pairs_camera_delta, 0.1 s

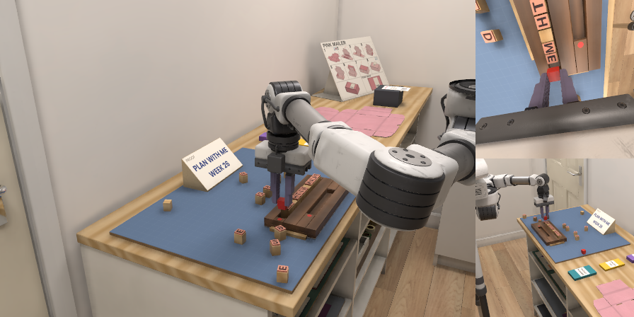R 97 87 935, 2 93 36, 87 16 -46, 19. Base. Camera 498, -2 -93 -36

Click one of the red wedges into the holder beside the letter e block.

position x=+0 y=+14 z=+5 rotation rx=+0.0 ry=-0.1 rz=-0.1 grip=-19
